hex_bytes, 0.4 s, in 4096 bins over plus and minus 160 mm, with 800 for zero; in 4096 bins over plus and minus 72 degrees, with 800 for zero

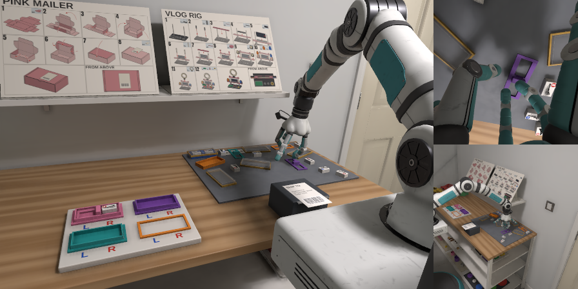R 300 395 1034, -9 99 7, 94 11 -31, 32, tips 0 -25 147, 113 -37 129, 14 19 147, -14 19 146, -112 -37 130. Base. Camera 453, 1 34 94, 100 -4 0

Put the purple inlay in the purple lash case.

8248557F47D87E844EB3C8007DB80080080080081381A7FF7ED8257FF800800800800800800
